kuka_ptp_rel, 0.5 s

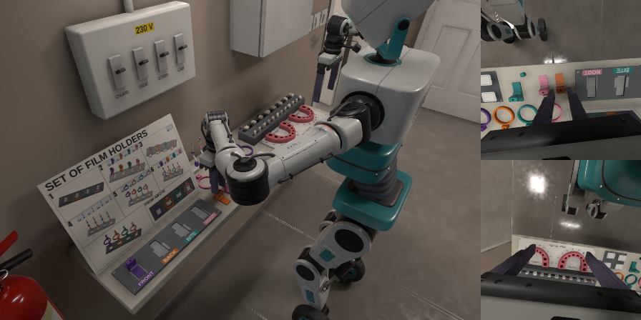R joints 99 57 -76 137 -71 101 -97, 290 -200 222, 0 0 -100, 0 100 0, 128. L joints 71 73 -81 114 81 -84 45, 391 354 59, 0 1 -100, -8 100 1, 32. Torso joints 381. Base. Camera -111 930 795, 45 -63 -63, -81 -59 2

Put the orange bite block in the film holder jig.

L: PTP_REL {A1 -0.72, A2 -0.40, A3 -0.33, A4 -0.45, A5 -0.65, A6 0.82, A7 0.05}
